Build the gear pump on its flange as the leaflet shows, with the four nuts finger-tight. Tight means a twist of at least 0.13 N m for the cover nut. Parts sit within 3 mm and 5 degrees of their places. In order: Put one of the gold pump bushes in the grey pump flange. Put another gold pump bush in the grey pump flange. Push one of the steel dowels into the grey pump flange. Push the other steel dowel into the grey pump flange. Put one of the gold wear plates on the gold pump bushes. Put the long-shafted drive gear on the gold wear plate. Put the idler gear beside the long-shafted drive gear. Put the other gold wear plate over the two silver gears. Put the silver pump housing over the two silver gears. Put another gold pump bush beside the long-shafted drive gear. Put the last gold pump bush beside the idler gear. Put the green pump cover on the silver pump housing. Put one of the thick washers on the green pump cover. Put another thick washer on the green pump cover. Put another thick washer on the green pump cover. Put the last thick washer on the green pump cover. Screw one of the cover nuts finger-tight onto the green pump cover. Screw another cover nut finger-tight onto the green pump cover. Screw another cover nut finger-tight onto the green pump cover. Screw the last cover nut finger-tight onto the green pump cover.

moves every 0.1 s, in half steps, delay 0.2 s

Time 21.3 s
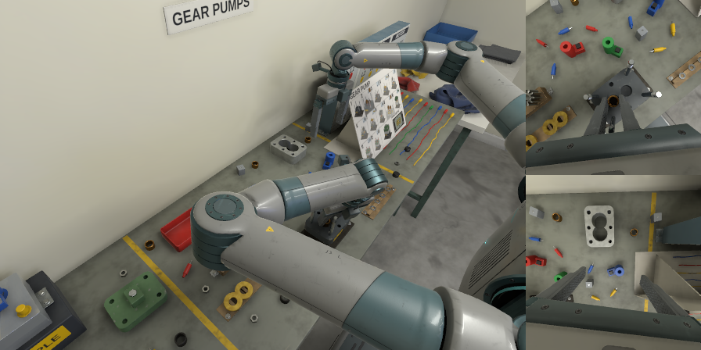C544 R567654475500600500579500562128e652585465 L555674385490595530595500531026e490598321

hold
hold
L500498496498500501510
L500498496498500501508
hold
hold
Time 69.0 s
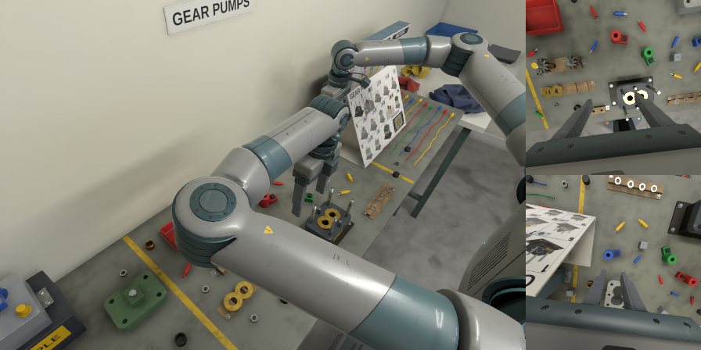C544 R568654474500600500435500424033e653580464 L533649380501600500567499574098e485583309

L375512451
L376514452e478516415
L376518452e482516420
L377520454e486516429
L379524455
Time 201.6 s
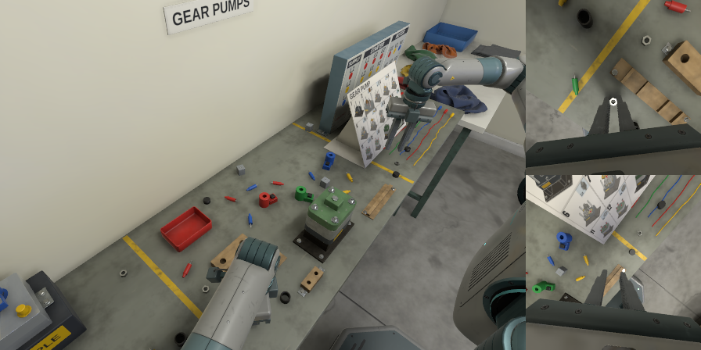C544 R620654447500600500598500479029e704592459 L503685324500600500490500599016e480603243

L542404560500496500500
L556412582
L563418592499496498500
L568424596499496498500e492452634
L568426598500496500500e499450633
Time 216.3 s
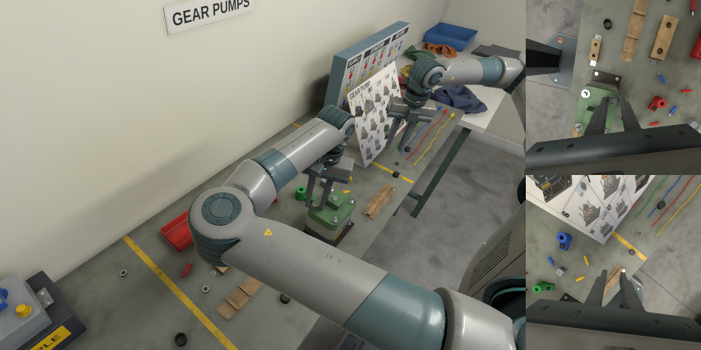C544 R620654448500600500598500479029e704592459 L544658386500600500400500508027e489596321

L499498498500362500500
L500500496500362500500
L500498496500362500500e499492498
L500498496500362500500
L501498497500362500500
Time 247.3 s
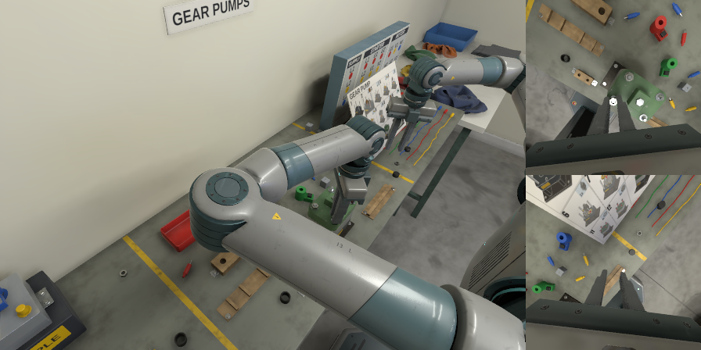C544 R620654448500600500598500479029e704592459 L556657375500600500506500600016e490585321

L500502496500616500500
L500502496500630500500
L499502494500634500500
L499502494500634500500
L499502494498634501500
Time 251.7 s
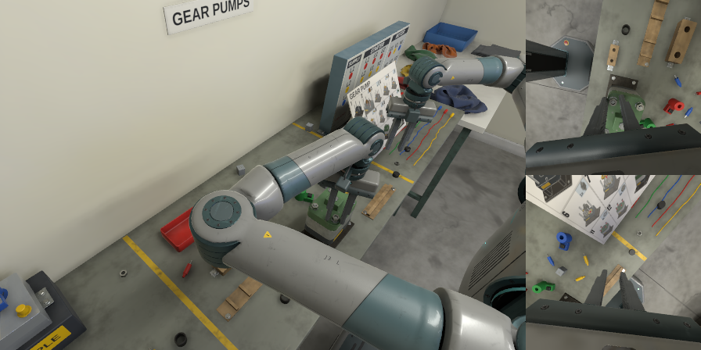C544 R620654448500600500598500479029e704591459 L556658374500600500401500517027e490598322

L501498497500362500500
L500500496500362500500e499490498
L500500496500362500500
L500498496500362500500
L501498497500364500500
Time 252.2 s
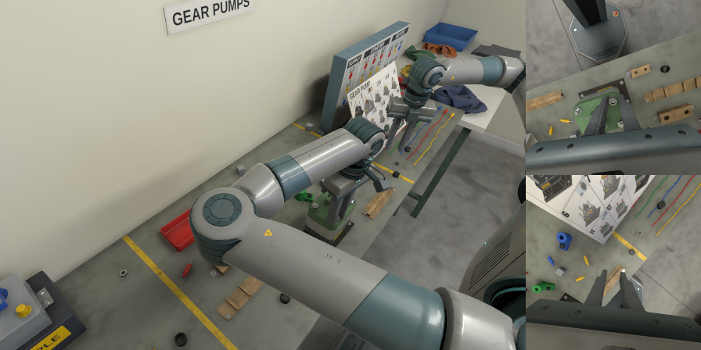C544 R620654448500600500598500479029e704591459 L556658374500600500435500424027e490596322

L499498498500364500500
L499498498500362500500
L501498497500362500500e499484498
L501498497500362500500
L501498497500362500500
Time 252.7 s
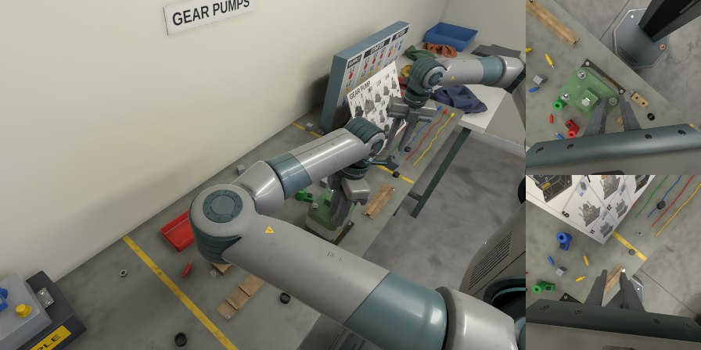C544 R620654448500600500598500479029e704592459 L556658374500600500531500405027e490594322

L501498497500362500500
L501498497500362500500
L500500496500362500500
L498500496500362500500
L498498496500362500500
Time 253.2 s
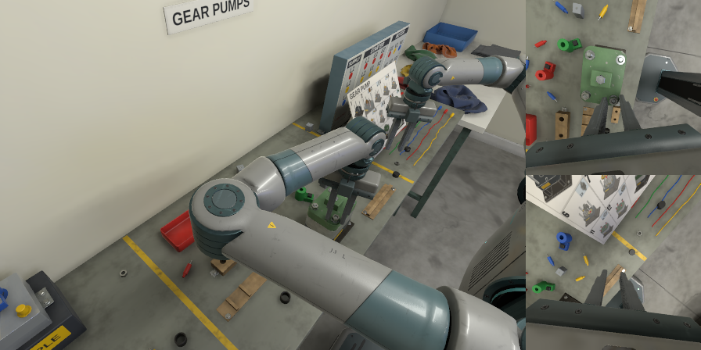C544 R620654448500600500598500479029e704592459 L556657374500600500598500478027e490591322

L501498497502362499500
L501498497502362499500
L501498497502364499500
L501498497500370500500
L501498497500408500500
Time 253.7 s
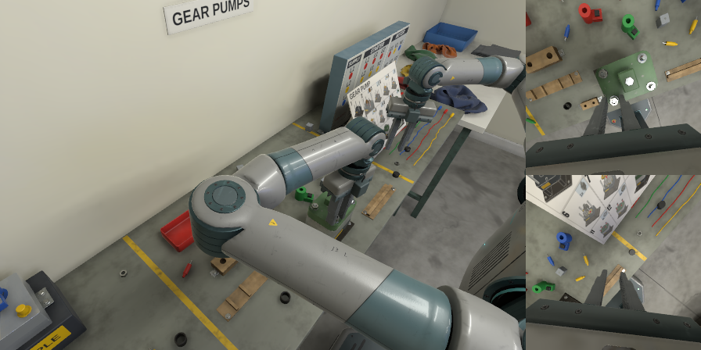C544 R620654448500600500598500479029e704592459 L556658374500600500569500573027e490589321

hold
hold
hold
hold
L500500496500502500473
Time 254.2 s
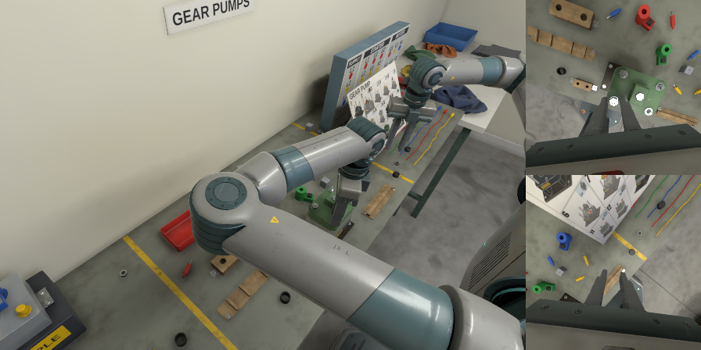C544 R620654448500600500598500479029e704592459 L556657375500600500525500597027e490588322

L500500496500508500500e500498500
L500500496500532500500e500498500
L500500496500562500500
L500500496500594500500
L500500496500618500500
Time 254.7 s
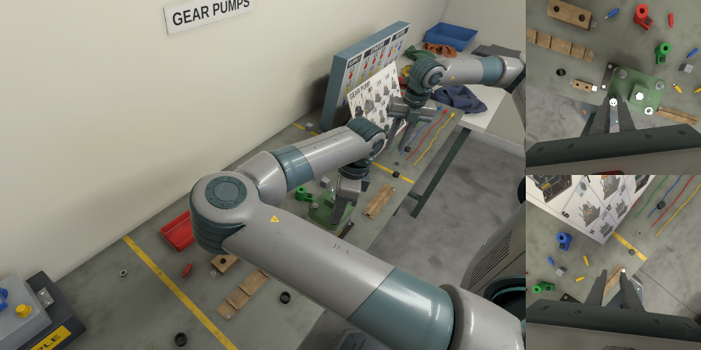C544 R620654448500600500598500479029e704591459 L556657375500600500535500594016e490587321

L500500496500632500500
L499500494500638500500
L499500494500638500500
L499500494500638500500
L499500494498638501500
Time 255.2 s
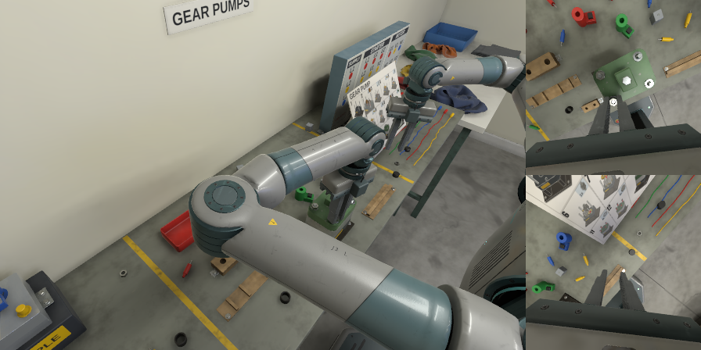C544 R620654448500600500598500479029e704591459 L557658375500600501595500531016e490591321

L497500495499640503500
L497500495501640502500e501510502
L497500495501640502500
L497500495501638502500
L497500495501638502500
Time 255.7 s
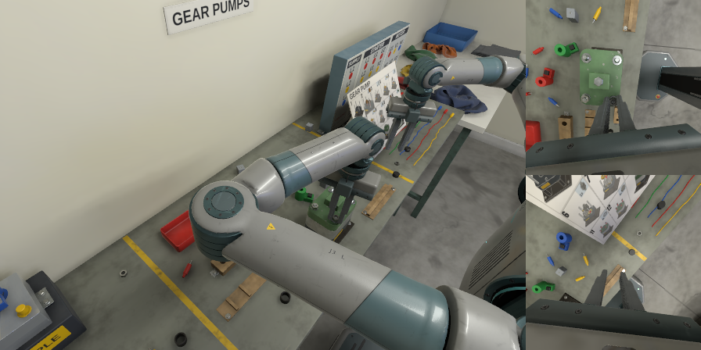C544 R620654448500600500598500479029e704591459 L557658375501600500576500435016e490593322

L497500495501638502500
L496500495501640502500
L496500495501640502500
L496500495501640502500
L496500495501638502500e500506500
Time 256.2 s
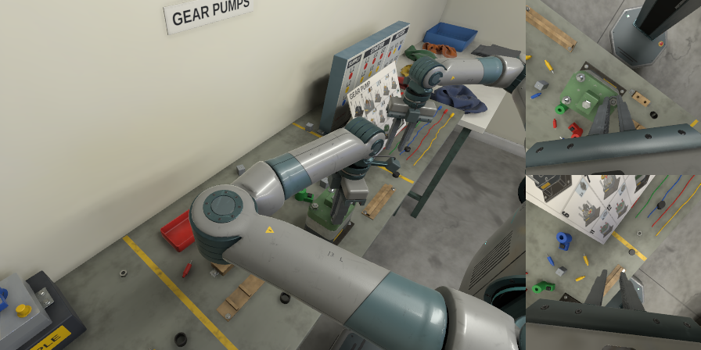C544 R620654448500600500598500479029e704591459 L557658375501600500472500404016e490596322

L496500495501638502500
L496500497501638502500
L496500497501640502500
L496500497501640502500
L496500497501638502500
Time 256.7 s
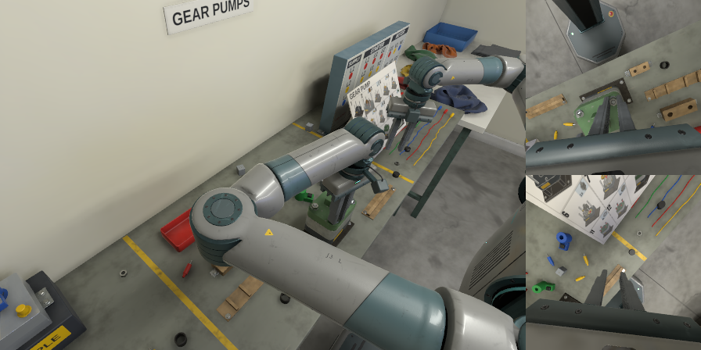C544 R620654448500600500598500479029e704591459 L557658374500600500407500464016e490597322

L498500496501638502500
L498500496500632500500
L498500496500594500500
hold
hold
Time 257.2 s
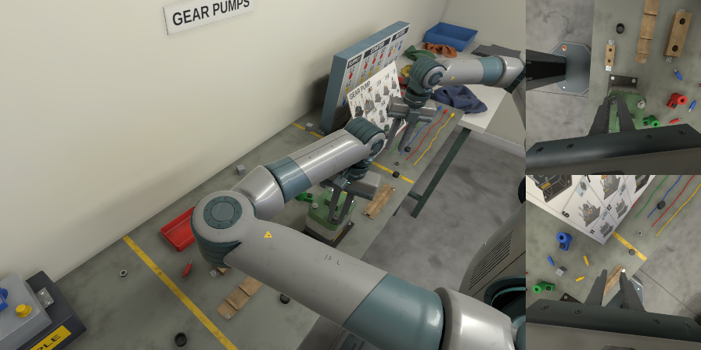C544 R620654448500600500598500479029e704591459 L557658374500600500420500560016e490599322

hold
hold
L498500496500498500511
L498500496500492500500
L498498496500468500500e497492499
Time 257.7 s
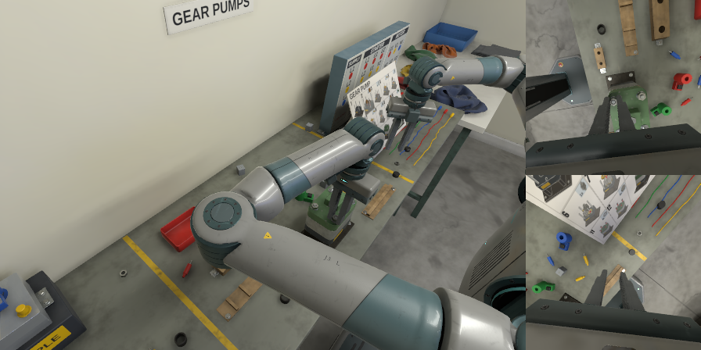C544 R620654448500600500598500479029e704591459 L557658374500600500428500570016e490600322

L501498497500438500500
L501498497501406502500
L502498499501382502500
L501498497502370499500
L501498497502364499500
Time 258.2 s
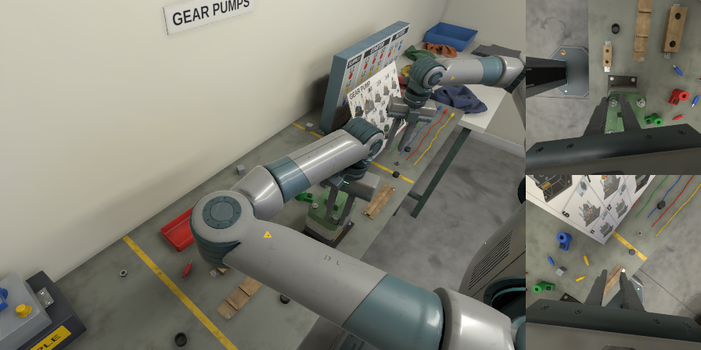C544 R620654448500600500598500479029e704591459 L556658374500600500407500536027e490598322

L500498496502362499500
L501498497500362500500
L501498497500362500500e500488500
L501498497500362500500
L501498497500362500500
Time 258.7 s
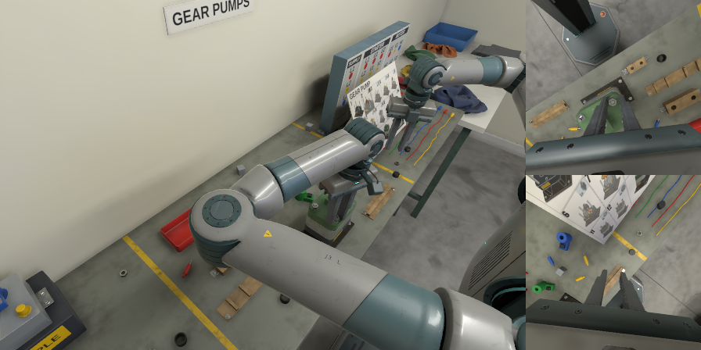C544 R620654448500600500598500479029e704591459 L556658374500600500427500432027e490597322

L501498497500362500500
L499498498500362500500
L499498498500364500500
L500498496500364500500
L500498496500362500500e499488498
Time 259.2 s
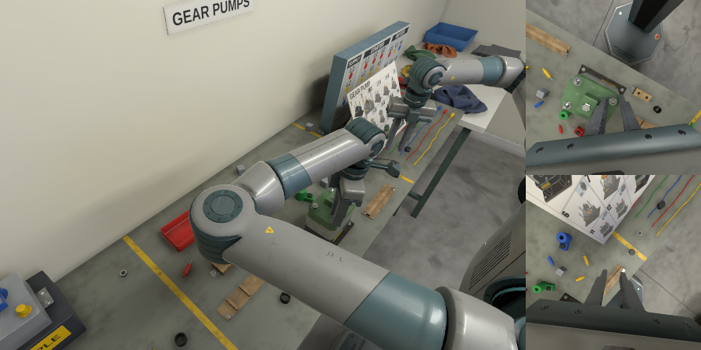C544 R620654448500600500598500479029e704591459 L556658375500600500511500401027e490595322

L500500496500362500500
L501500497500362500500
L501498497502362499500
L501498497502362499500
L501498497500362500500
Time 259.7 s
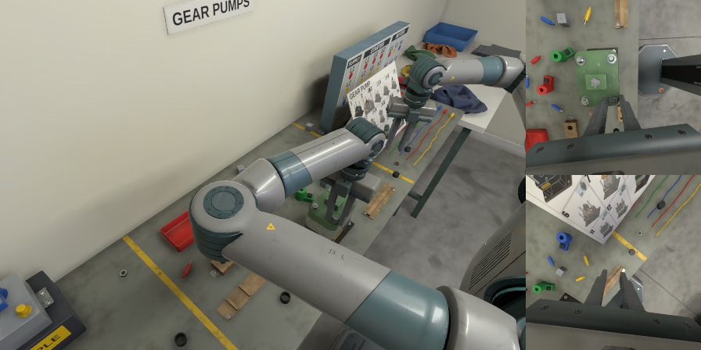C544 R620654448500600500598500479029e704591459 L556658374500600500591500458027e490592322

L501498497499362498500e503486501
L501498497500362500500
L499498498500362500500
L498498496502362499500
L498498496502370499500
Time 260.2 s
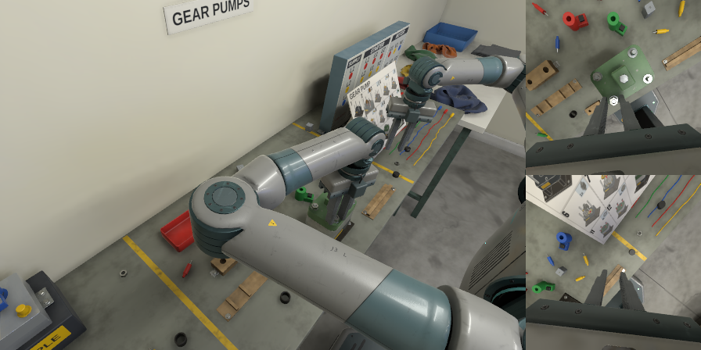C544 R620654448500600500598500479029e704591459 L556658374500600500582500557027e490589322

L500498496500408500500
hold
L502500499500484500500
L501500497
hold
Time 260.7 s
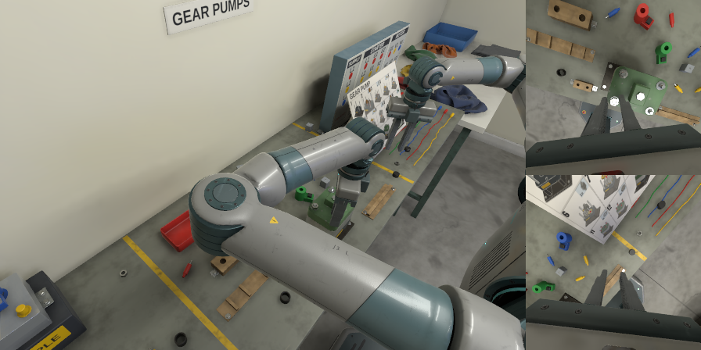C544 R620654448500600500598500479029e704591459 L556658374500600500525500597027e490588322

hold
L501498497500504500473
L501498497500510500500
L500498496500532500500
L500498496500560500500
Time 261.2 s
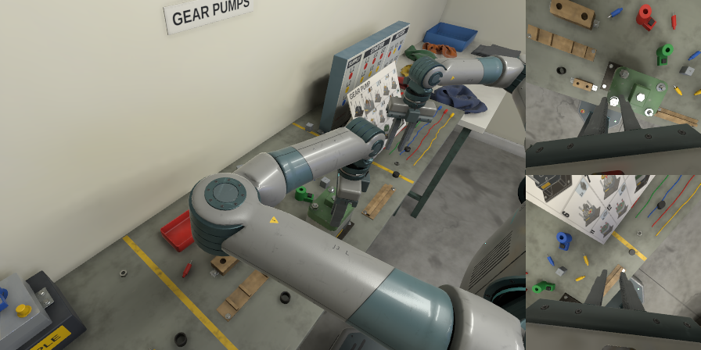C544 R620654448500600500598500479029e704591459 L556658375500600500526500596016e490588322

L500498496500594500500
L500498496500618500500
L500498496500632500500
L499498494500638500500e500508500
L499498494500638500500
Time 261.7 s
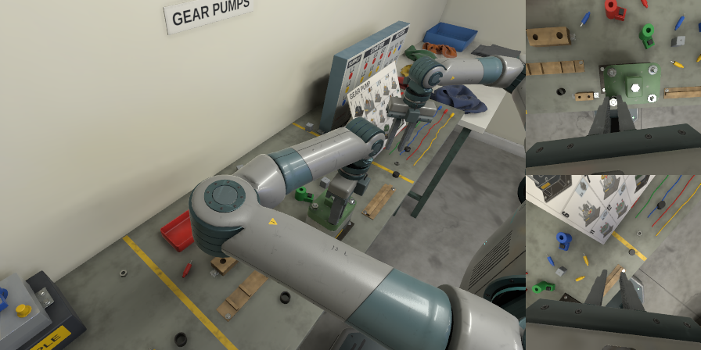C544 R620654448500600500598500479029e704591459 L556658375500600500574500567016e490590322

L499498494500638500500
L499498494500638500500
L497498495500640500500
L497498495501640502500
L497498495501640502500
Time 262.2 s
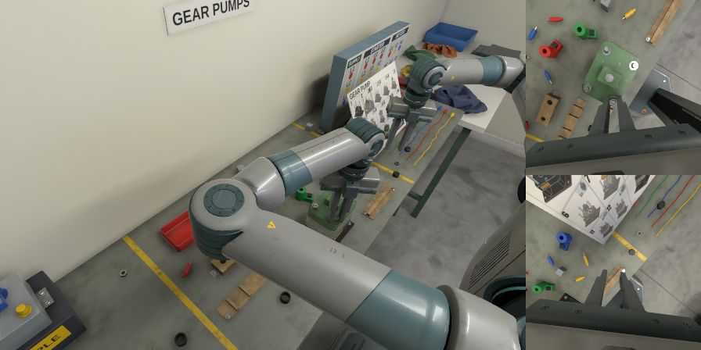C544 R620654448500600500598500479029e704591459 L557658375501600500596500471016e490593322

L497498495501638502500
L497498495501638502500e501506502
L497498495501638502500
L496498495501640502500
L496498495501640502500
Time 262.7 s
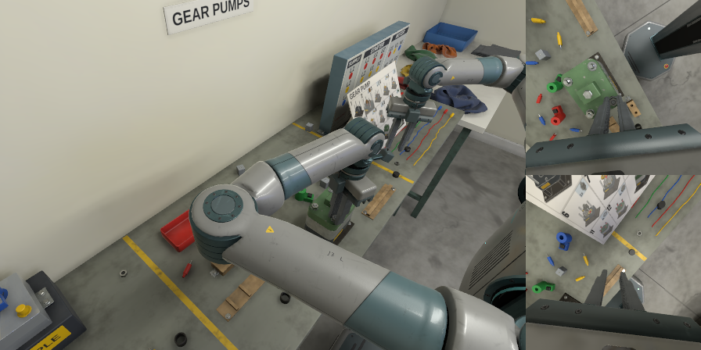C544 R620654448500600500598500479029e704591459 L557658375501600500524500403016e490595322

L496498495501640502500
L496498495501638502500
L496498495501638502500
L496498497501638502500
L496498497501638502500e501506502
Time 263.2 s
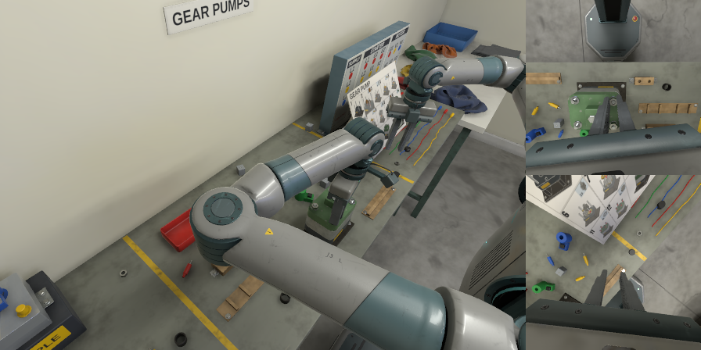C544 R620654448500600500598500479029e704591459 L557658374501600500429500430016e490597322

L496498497503638501500
L496498497503640501500
L496498497500640500500
L498498496500632500500
L498498496500592500500
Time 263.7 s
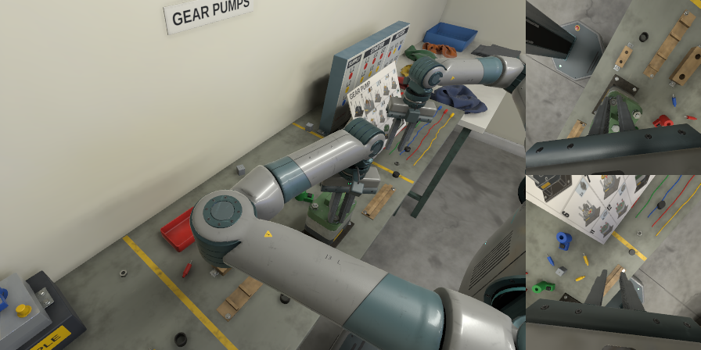C544 R620654448500600500598500479029e704591459 L557658374500600500403500525016e490599322

L498498496500548500500
hold
hold
hold
hold
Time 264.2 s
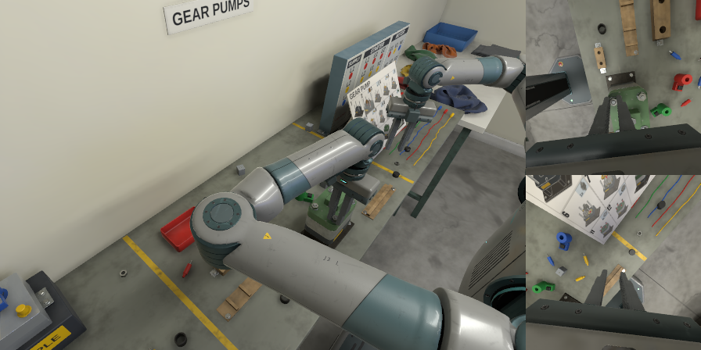C544 R620654448500600500598500479029e704591459 L556658374500600500428500569016e490600322

L498498496500498500511
L498498496500492500500
L499498498500468500500e498490501
L501498497500438500500
L501498497500406500500
L501498497500382500500
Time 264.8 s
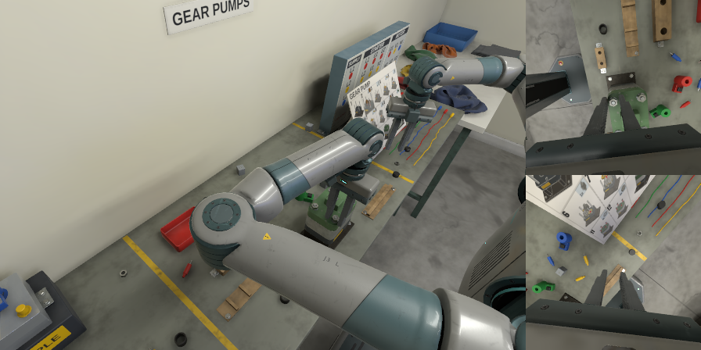C544 R620654448500600500598500479029e704591459 L556658374500600500421500561027e490599322

L501498497501370502500
L501498497501364502500
L501498497500362500500
L501498497500362500500
L498500496500362500500
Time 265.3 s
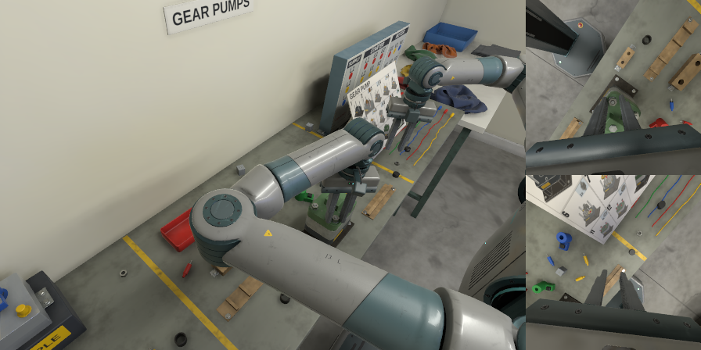C544 R620654448500600500598500479029e704591459 L556658374500600500403500477027e490597322

L500500496500362500500
L501498497500362500500
L501498497500362500500e500490500
L501498497500362500500
L501498497500362500500
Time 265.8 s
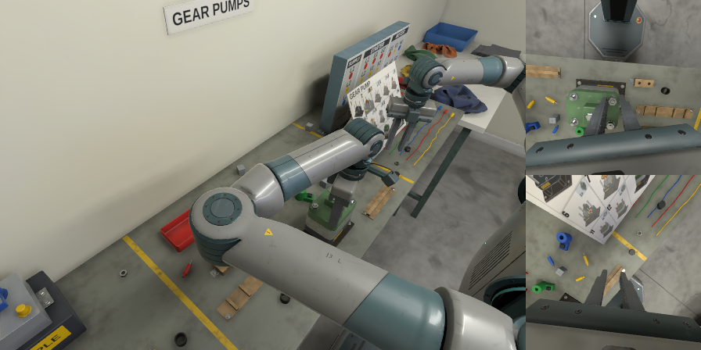C544 R620654448500600500598500479029e704591459 L556658374500600500470500404027e490596322

L501498497500364500500
L499498498500364500500
L498498496500362500500e498490496
L500498496500362500500
L500498496500362500500
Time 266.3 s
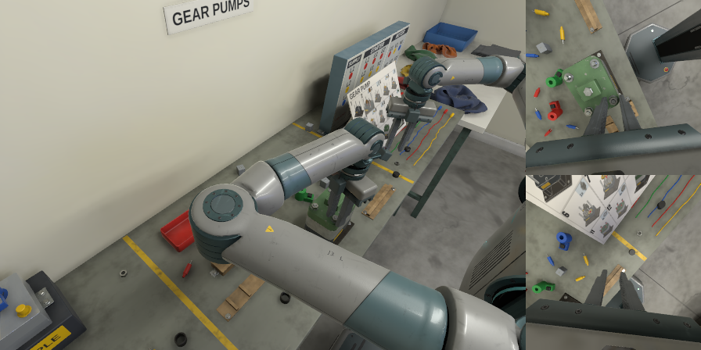C544 R620654448500600500598500479029e704591459 L556658375500600500566500425027e490594322

L501498497500362500500
L501498497500362500500
L501498497500362500500
L501498497500362500500e499486498
L501500497500362500500
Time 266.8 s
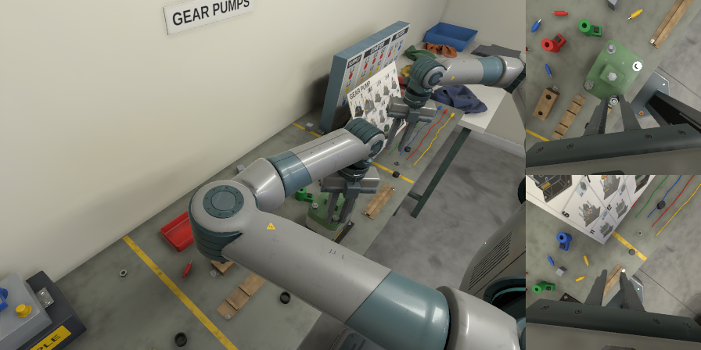C544 R620654448500600500598500479029e704591459 L556658374500600500598500519027e490592322

L501500497500362500500
L501498497500370500500
L499498498502408499500
hold
hold
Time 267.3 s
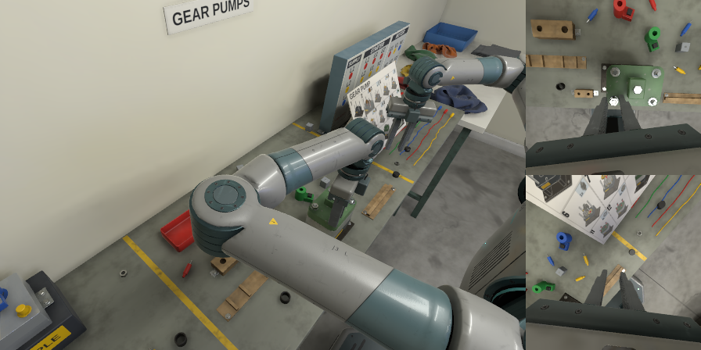C544 R620654448500600500598500479029e704591459 L556658374500600500537500593027e490589322

hold
L501498497500500500500
hold
L501498497500502500473
hold
L500498496500520500500
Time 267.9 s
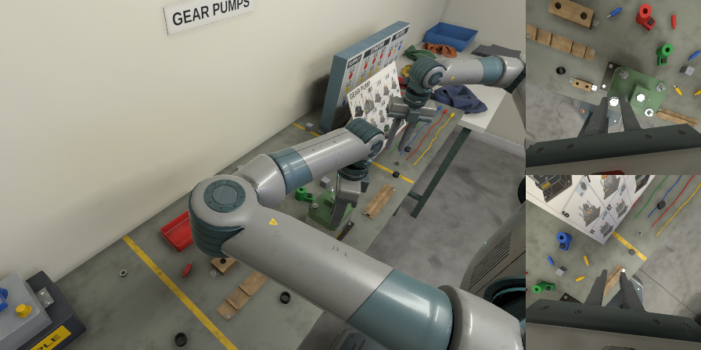C544 R620654448500600500598500479029e704591459 L556658374500600500525500597025e490589321

L500498496500546500500
L500498496500578500500
L500498496500606500500
L500498496500626500500
L499498494500636500500e501510502
